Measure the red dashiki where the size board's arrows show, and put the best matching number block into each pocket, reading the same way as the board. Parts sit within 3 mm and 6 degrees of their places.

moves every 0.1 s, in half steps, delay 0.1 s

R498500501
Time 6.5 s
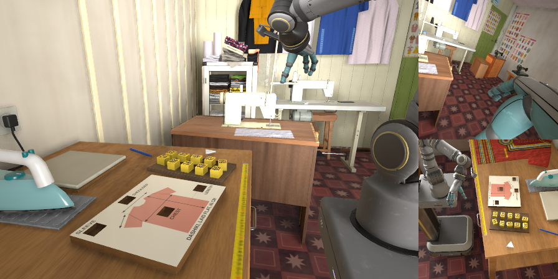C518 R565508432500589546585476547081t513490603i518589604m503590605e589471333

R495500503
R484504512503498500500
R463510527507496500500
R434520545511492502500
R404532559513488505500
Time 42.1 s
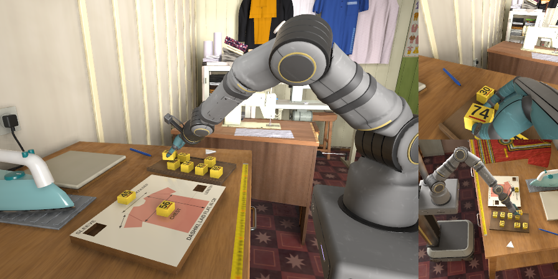C518 R471569440435576510515500599013t512521605i513557606m506537556e541494357

R530500461500452498500
R530500461500452498500
R530500461500452498500e540464536
R530498461500452498500e538468535
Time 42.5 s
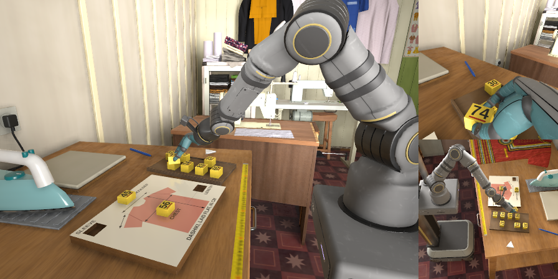C518 R477569432436577492486499599013t512521605i513557606m506537556e548486361

R530498461500452498500e533474533
R528498461500452496500e529478529
R528500461500452496500t502507499
R529500463500452498500
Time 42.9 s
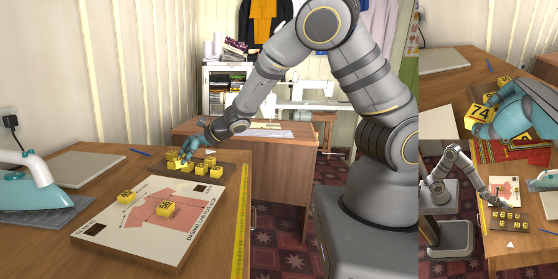C518 R482569424442578475458499591013t512521605i513557606m506537556e554481367

R528500461500452498500
R528500461500452498500
R528500461500452498500
R528500461502452498500
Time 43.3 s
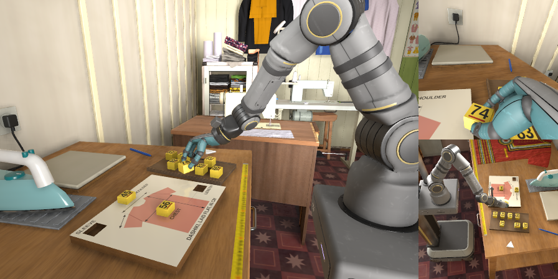C518 R487569417453579460434499575014t513521605i513557606m506537556e557479370

R528500461502452498500
R526498459502452498500
R526500461500454498500
R523504466500460498500
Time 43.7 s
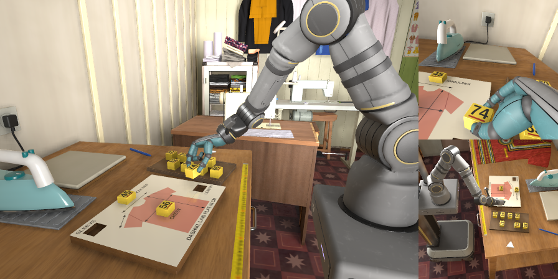C518 R493569410467580449416499554014t513521605i513557606m506537556e558479373

R518510474500468500500
R511518485500480500500
R505524491500488500500
R502524496e480516500
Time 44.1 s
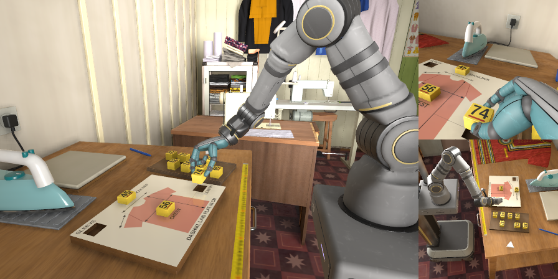C518 R496571404478580444406500535014t513521605i513557606m506537556e556480374

R500516500e484512498
hold
hold
hold
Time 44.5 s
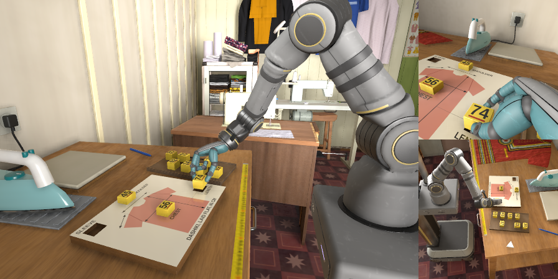C518 R497574404480580443406500533014t513521605i513557606m506537556e553482374

hold
R500500500t499507499
hold
R500502498
hold
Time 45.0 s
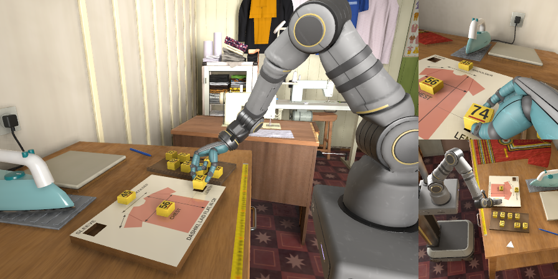C518 R497574404480580443406500533014t512521605i513557606m506537556e553482374

hold
hold
R498500502498502500500t502508499
R498504504496504500500
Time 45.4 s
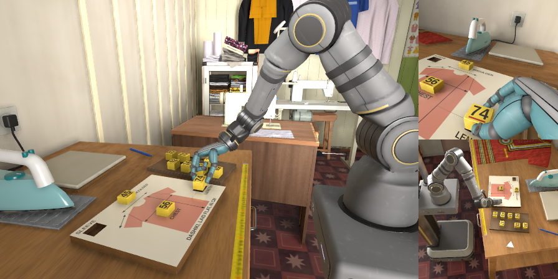C518 R497574404480580443406500533014t512521605i513557606m506537556e553482374

R500506504494504501500
R500508502
R500506498498502500500
R498506496
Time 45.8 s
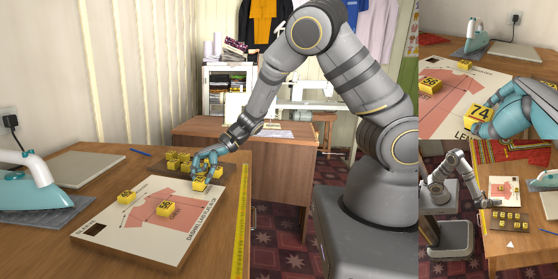C518 R496575404479578442406501535014t513521605i513557606m506537556e552483375

R498508496498500500500
R500508500496500502500
R500510504492500503500
R503510506488500505500
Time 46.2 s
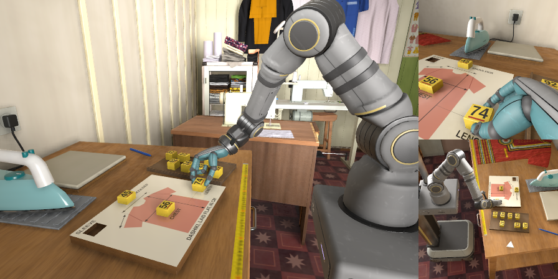C518 R496577403478578441406500535013t513521605i513557606m506537556e551484375

R500508504488500503500
R500506504490500503500
hold
hold
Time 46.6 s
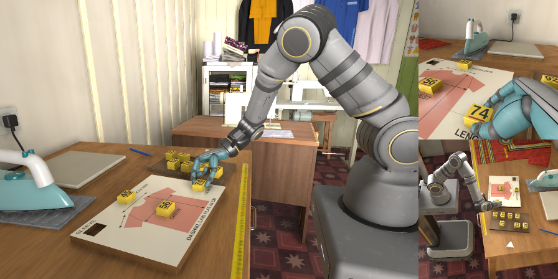C518 R496578404477573436406501535013t513521605i513557606m506537556e549486378

hold
Rt500505499i500494499
Rt500502500i500498500
Rt500499500i500501500
Rt500499500
Rt500498500i500502500
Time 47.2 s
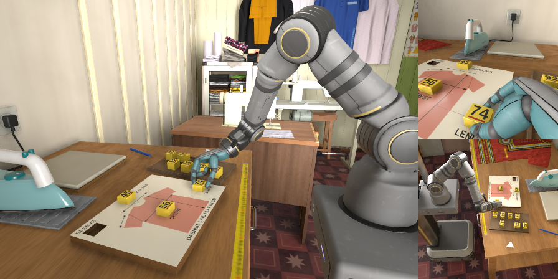C518 R497578404476573436406501535016t512519605i513558606m506537556e549487378

Rt500498500i500503500
Rt500495499i500505499m500500501
Rt500492499i500508499m500500504
Rt500494499m500500505
Rt500497500i500503500
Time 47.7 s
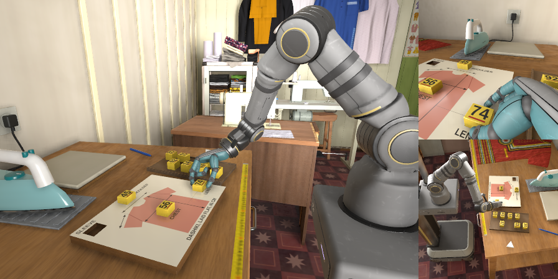C518 R496578404476573436406501535023t512514605i513564606m506537557e549487378

Rm500500503
hold
hold
R500494500
R500484502
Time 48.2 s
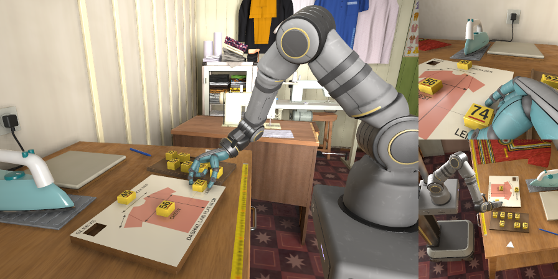C518 R496578404476573436406501535028t512511605i513567605m506536562e549487378

R499466506
R497452514
R492454537
R486466562502502500500
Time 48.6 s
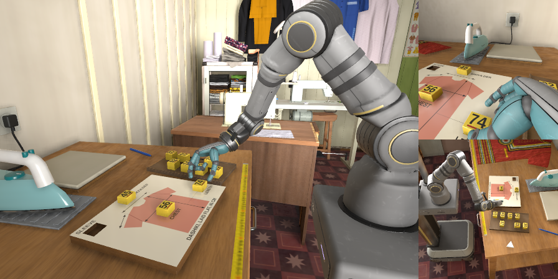C518 R496572405476573436406501535028t512511605i513567605m506536562e551484377

R479482590504502500500
R474490609504502500500
R472498621504502500500
R470500625504504500500
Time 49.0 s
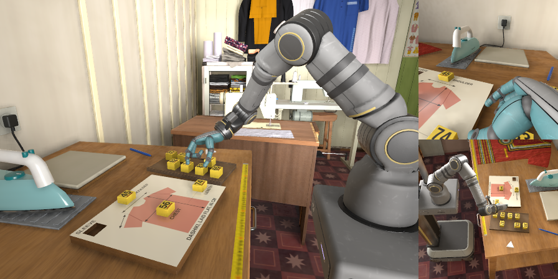C518 R492569421476574437407500536028t512511605i513567605m506536562e549488382

R470500625504504500500
R470500625504504500500
R470500625506504499500
R470502623
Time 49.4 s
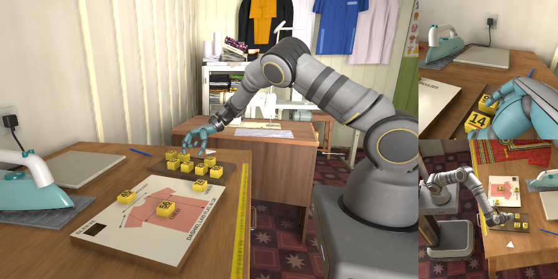C518 R487569443476576439407501537028t512511605i513567605m506536562e545499395

R473506613504504500500
R477510597504502500500
R484510566
R492508537
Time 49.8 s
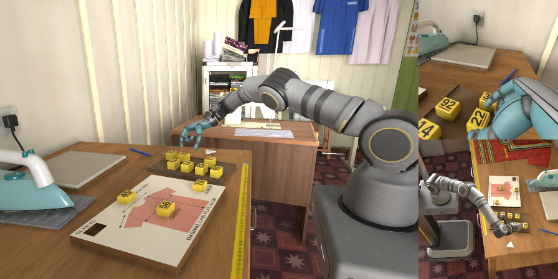C518 R483570462476577441408501538028t512511605i513567605m506536562e548516409

R496504517
hold
hold
hold
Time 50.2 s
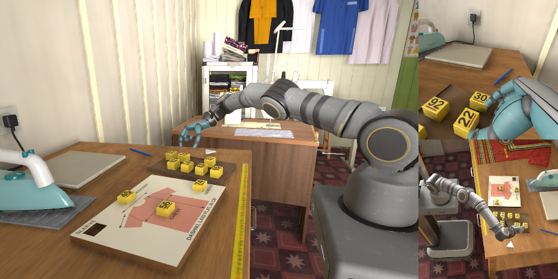C518 R482571465476578442408500539028t512511605i513567605m506536562e550522414

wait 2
R497502492
R495506486500502500500
R490516477
R487526471
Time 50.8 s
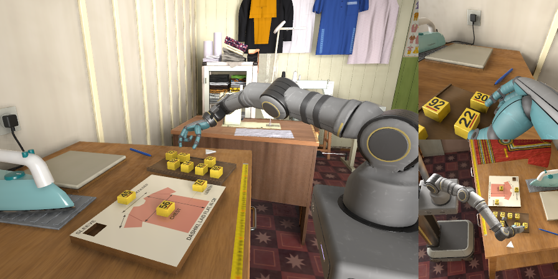C518 R482571464475578442408500539028t512511605i513567605m506536562e549521413

R487530473
R492532479
R495524488
R497516494
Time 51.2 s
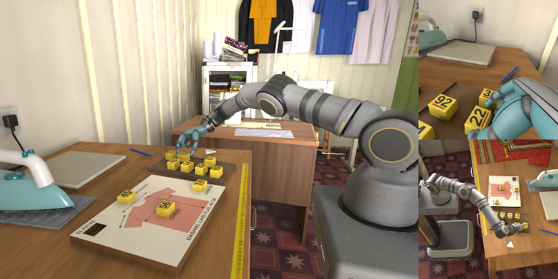C518 R480576460475578442408500540028t512511605i513567605m506536562e547520410

R500508498
hold
hold
hold
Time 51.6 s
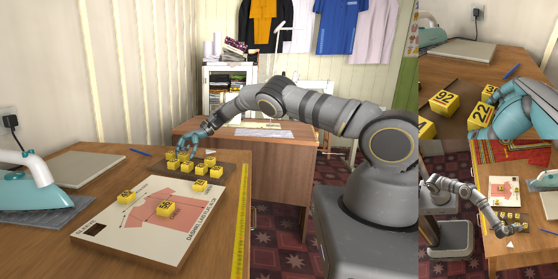C518 R480578459475578442408500540028t512511605i513567605m506536562e546520410

Rt500503500i500497500
Rt500506500i500495500
Ri500495500
Rt500505500i500494500
Rt500501500i500499500
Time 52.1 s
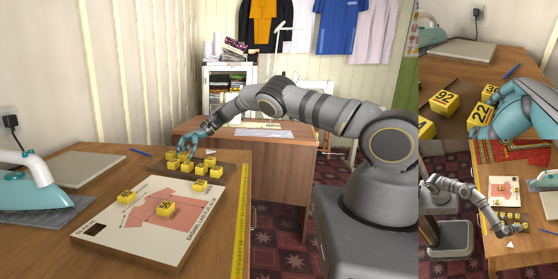C518 R480578459475578442408500539021t512516605i513562606m506536562e546520410

Rt501505499i501495499m500500499
R500498500t501506499i501494499m500500497
R500492500t501507499i501493499
R500482500m500500497
R500464500i500494499m500500497
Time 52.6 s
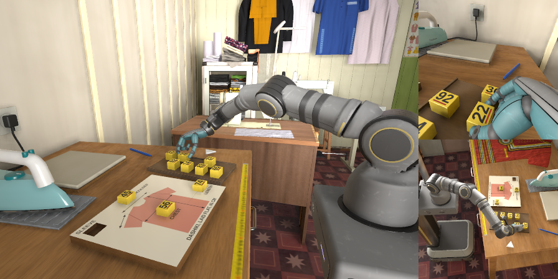C518 R480578459475578442408500540020t513517605i513561605m506536560e546520410

R500452498
R497454490500504500500
R492468479500508500500
R484482455498518500500t500507499m500501499
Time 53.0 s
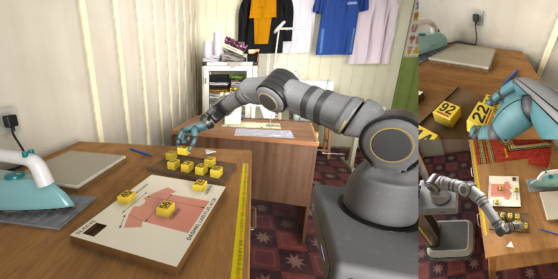C518 R479571458474578442409500541020t513516605i513561605m506537557e546516408

R477492432498528500500
R471496408498538502500e478414394
R470498396498544502500
R467500391498546502500
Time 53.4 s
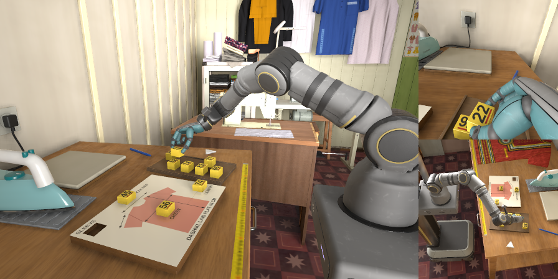C518 R475569446464577447417499556020t512517605i513561605m506537556e543504396

R467502389496546500500
R467502387496546500500
R467502387496546502500
R467502387498548502500e523464403
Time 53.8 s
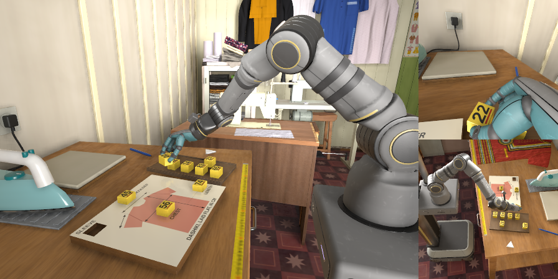C518 R468569428449575458436499577020t512517605i513561605m506537556e544491377

R467502389498548502500e516480396
R467502389498548500500e509500381
R467502389498546502500e505520365
R465502387498546502500e506542351
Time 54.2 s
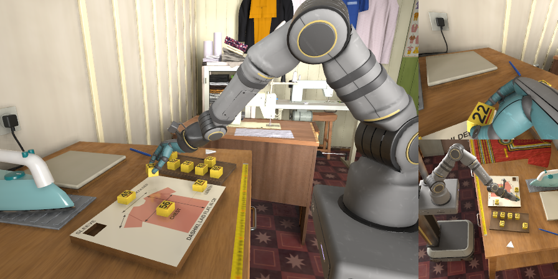C518 R462569409438574474460500592020t512517605i513561605m506537556e547487360

R463500385498546504500
R461496385498548504500
R459496383501548506500
R461498383501548506500
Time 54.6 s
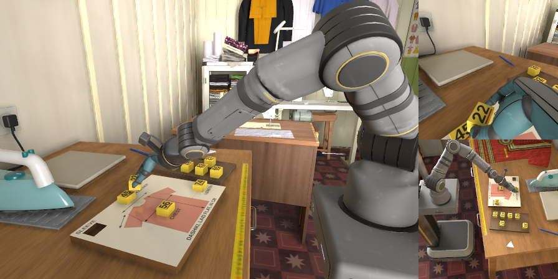C518 R456569390432573491487500599020t512517605i513561605m506537556e549495335

R461500383501546506500
R463500387500546504500
R464502393500544504500
R469508409500540502500
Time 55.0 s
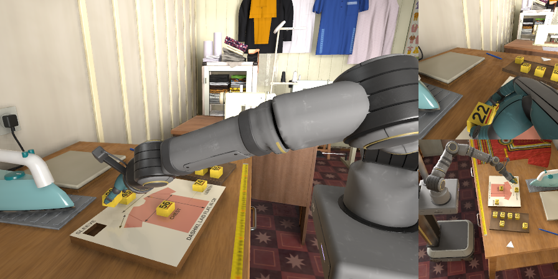C518 R448569370430571511515500599020t512517605i513561605m506537556e551511320

R477514430500532502500
R486522455500520500500
R492526477500510500500
R497524492
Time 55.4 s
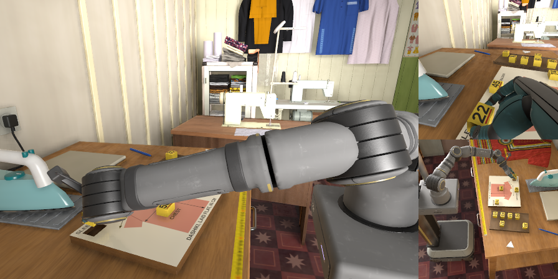C518 R445572359433570523533500595020t512517605i513561605m506537556e546522320

R500518500
hold
hold
hold
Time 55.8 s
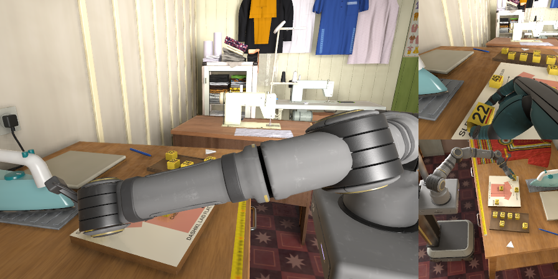C518 R444575358433570524533500594020t512517605i513561605m506537556e545525320

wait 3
R500498504
hold
hold
R500498502
hold
hold
R500500502
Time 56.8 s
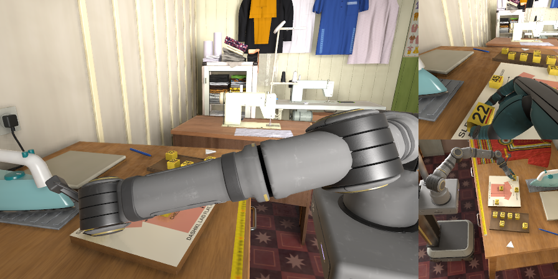C518 R444575358433570524533500594020t512517605i513561605m506537556e545525320

R500502500
R500506500502502500500
R502508500
R504508502
R504506502
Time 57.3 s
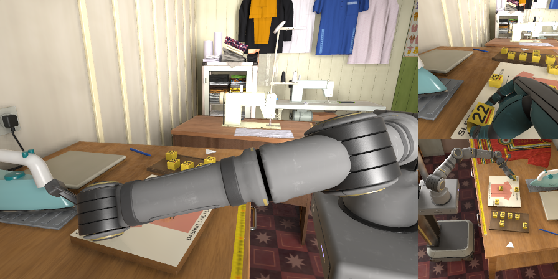C518 R445576358433570525534499594020t512517605i513561605m506537556e545526320

R504504502498500498500
R500506502497500494500
R496506502495500488500
R494506503494500484500
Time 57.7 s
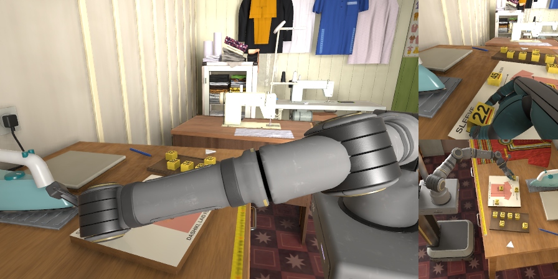C518 R445577358434571525534499594020t512517605i513561605m506537556e545526320

R494502503494500484500
R496502504495500488500
hold
hold
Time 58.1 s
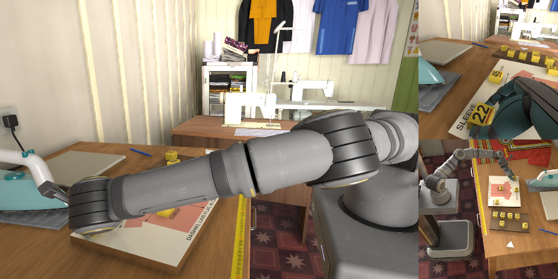C518 R444578358441577522534499594020t512517605i513561605m506537556e542525324

hold
Rt500505499i501495499
Rt500502500i500498500
Rt500499500i500501500
Rt500499500i500501500
Rt500498500i500502500
Rt500497500i500502500
Rt500495500i500505500m500500501
Ri500505500m500499503
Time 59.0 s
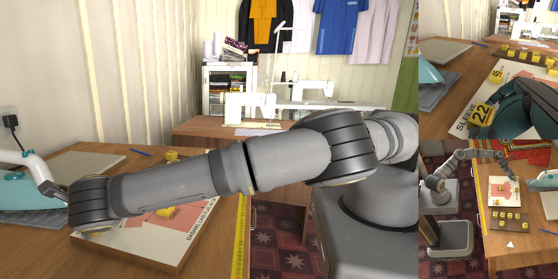C518 R444578358441578522534499594024t512514605i513564606m506537556e541525324

Rm500499504
Rm500500504
Rm500500503
R500494502
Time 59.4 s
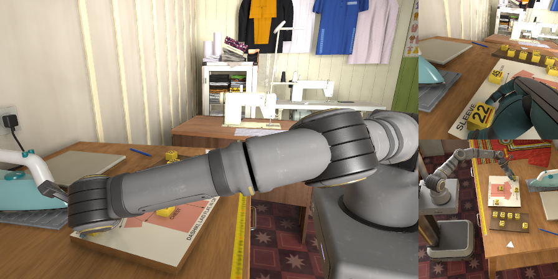C518 R444578358441578522534499594030t512510605i513568606m506537560e541525324

R500488500
R506470499
R516452498m500500501
R536434495
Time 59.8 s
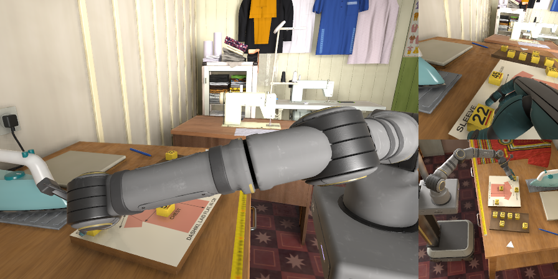C518 R444576358441578522534499594030t512510605i513568606m506537562e542524324

R555424491
R571418485
R579418482
R579426484
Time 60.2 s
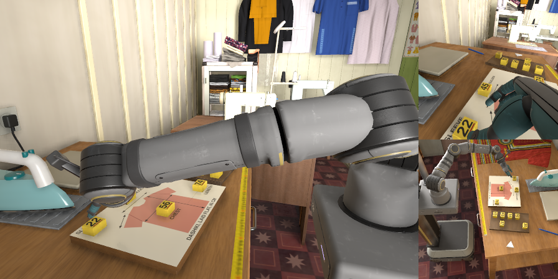C518 R452564356440577522534500594030t512510605i513568606m506537563e550514319

R571434487
R551452491
R532470495
R514486499
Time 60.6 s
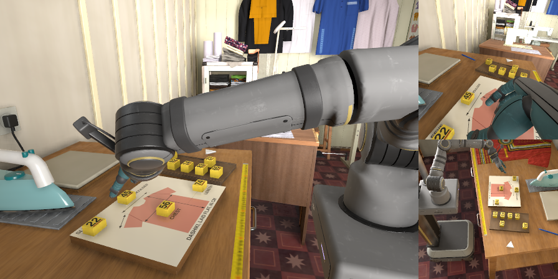C518 R465552353440577522534500594030t512510605i513568606m506537563e563503315

hold
hold
hold
hold
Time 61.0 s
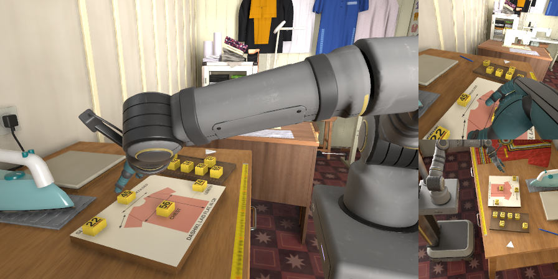C518 R467551353441578522534499594030t512510605i513568606m506537563e564502315

hold
hold
hold
hold
